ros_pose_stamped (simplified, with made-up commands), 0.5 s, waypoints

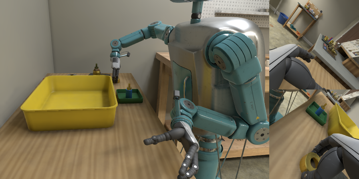R 394 -461 18, 2 -2 -100, 18 98 -1, 46, tips 16 15 124, 21 76 125, 4 76 125. L 362 400 78, 88 46 -13, 47 -87 17, 96, tips 15 12 123, 21 -106 124, 4 -106 125. Base. Camera 522 797 390, -18 -93 -33, -98 18 4
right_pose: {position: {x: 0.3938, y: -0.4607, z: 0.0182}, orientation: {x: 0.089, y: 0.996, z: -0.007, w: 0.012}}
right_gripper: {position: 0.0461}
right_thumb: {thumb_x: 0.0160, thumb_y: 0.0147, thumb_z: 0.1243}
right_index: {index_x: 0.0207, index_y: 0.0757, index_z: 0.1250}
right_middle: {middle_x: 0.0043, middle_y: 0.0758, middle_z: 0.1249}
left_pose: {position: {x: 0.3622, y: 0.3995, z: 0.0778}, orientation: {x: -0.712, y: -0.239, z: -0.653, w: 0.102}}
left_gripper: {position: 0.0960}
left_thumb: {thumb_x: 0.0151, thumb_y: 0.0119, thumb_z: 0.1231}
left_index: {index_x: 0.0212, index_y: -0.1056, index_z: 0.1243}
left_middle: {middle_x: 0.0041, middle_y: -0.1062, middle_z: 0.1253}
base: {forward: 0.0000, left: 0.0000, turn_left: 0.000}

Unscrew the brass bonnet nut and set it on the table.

right_pose: {position: {x: 0.3938, y: -0.4612, z: 0.0276}, orientation: {x: 0.089, y: 0.996, z: -0.008, w: 0.012}}
right_gripper: {position: 0.0558}
right_thumb: {thumb_x: 0.0158, thumb_y: 0.0089, thumb_z: 0.1245}
right_index: {index_x: 0.0207, index_y: 0.0820, index_z: 0.1251}
right_middle: {middle_x: 0.0043, middle_y: 0.0820, middle_z: 0.1250}
left_pose: {position: {x: 0.3621, y: 0.3995, z: 0.0781}, orientation: {x: -0.711, y: -0.239, z: -0.653, w: 0.102}}
base: {forward: 0.0000, left: 0.0001, turn_left: 0.000}
